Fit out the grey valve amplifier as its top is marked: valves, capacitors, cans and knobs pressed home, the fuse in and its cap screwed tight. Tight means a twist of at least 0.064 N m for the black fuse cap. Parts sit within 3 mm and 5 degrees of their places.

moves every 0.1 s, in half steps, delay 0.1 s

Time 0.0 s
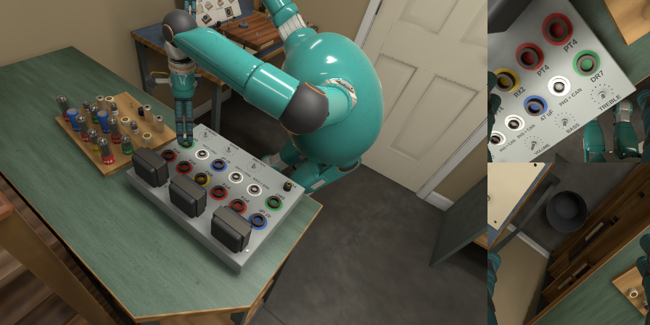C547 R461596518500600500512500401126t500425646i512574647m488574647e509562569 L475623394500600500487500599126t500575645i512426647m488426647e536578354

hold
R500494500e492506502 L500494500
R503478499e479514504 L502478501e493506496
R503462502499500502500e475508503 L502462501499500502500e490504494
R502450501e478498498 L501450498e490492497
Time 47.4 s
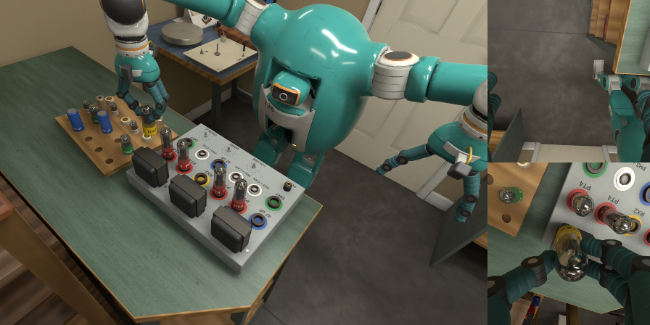C547 R459606377502600500599498486019t500482644i512518646m488518646e446555449 L594598328500600501421500561126t500575645i512426647m488426647e660560357

R596480464499474497500
R590496465499474497500
R585516467498476499500e533500452
R561544476498482499500e519514465
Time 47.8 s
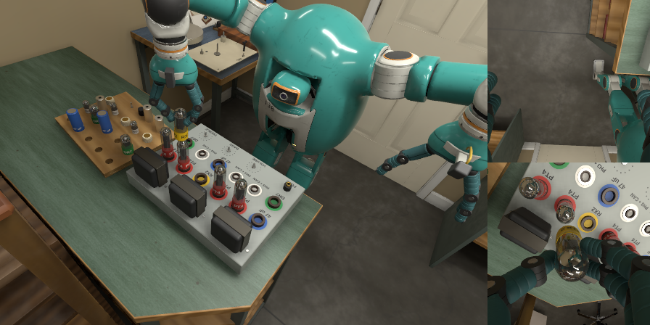C547 R479604370503600500600497505019t500482644i512518646m488518646e453555438 L594598328500600501421500561126t500575645i512426647m488426647e660560357

R539568486500488500500e507524476
R515590495
R504590498
R500576500
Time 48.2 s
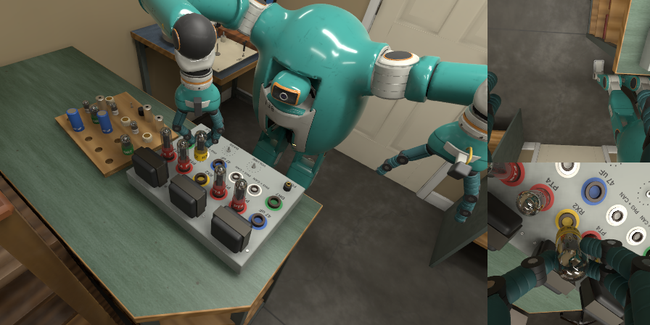C547 R486619367503600500599497512019t500482644i512518646m488518646e453562434 L594598328500600501421500561126t500575645i512426647m488426647e660560357

R500554500
R500528500498500499500
hold
hold
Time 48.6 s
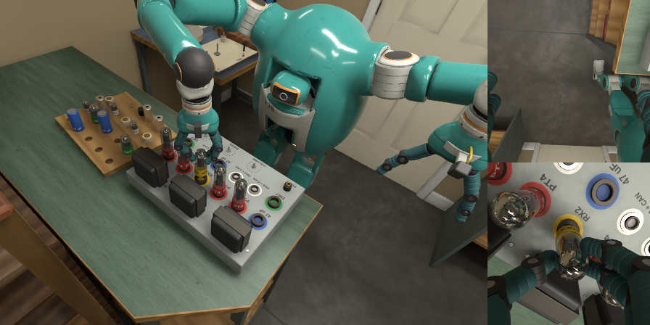C547 R486629367503600500599497512019t500482644i512518646m488518646e452566434 L594598328500600501421500561126t500575645i512426647m488426647e660560357

hold
R500508500
R500514500
R500518500
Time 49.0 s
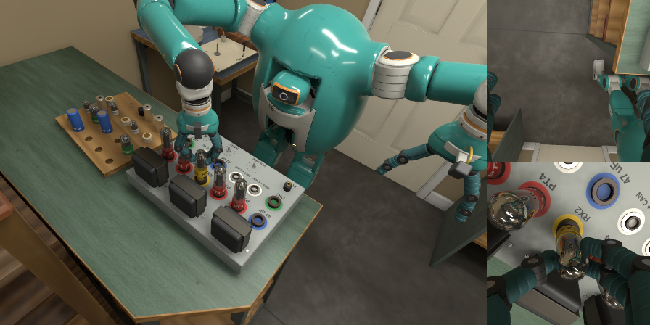C547 R486631367504600500599496512019t500482644i512518646m488518646e452567434 L594598328500600501421500561126t500575645i512426647m488426647e660560357

R500518500
R500520500
R500522500e501504498
R500528500t500525488i500477490m500478491
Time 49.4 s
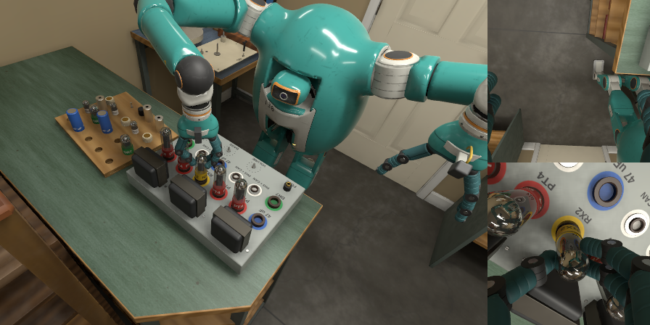C547 R486633367504600499599497512019t500482644i512518646m488518646e452568434 L595598328500600501421500561126t500575645i512426647m488426647e660560357

R499532502
Rt500526487i500478491m500479491
hold
R500512500
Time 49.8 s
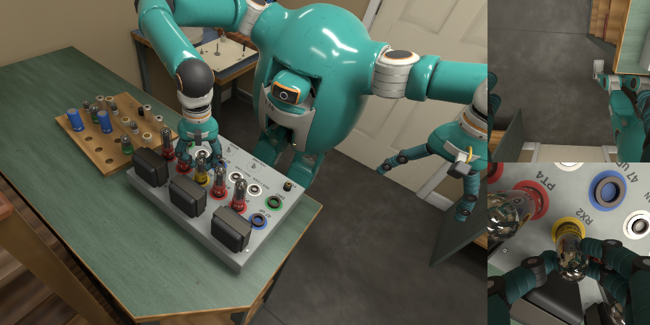C547 R486635367504600499599497512018t500482644i512518646m488517646e452569434 L594598329500600501421500561126t500575645i512426647m488426647e660560357

R500502500
R500500500
hold
hold
